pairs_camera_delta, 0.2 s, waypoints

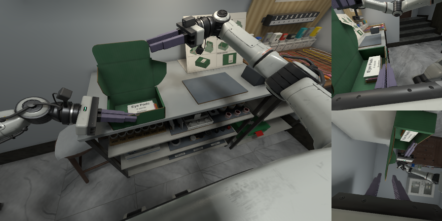R -49 -230 408, -94 34 -6, 30 72 -63, 40. L -126 27 445, 85 10 51, 29 72 -63, 3. Base. Head -18 49. Camera 407, 0 -65 -76

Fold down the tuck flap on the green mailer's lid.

R: position x=-27 y=+7 z=-6 rotation rx=+0.5 ry=+0.3 rz=+0.4 grip=-40 | L: position x=+0 y=+0 z=-1 rotation rx=+0.1 ry=-0.2 rz=-0.2 grip=-3 | base forward=+0 left=+0 turn_left=+0.0 | head pan=+0.7 tilt=-0.2
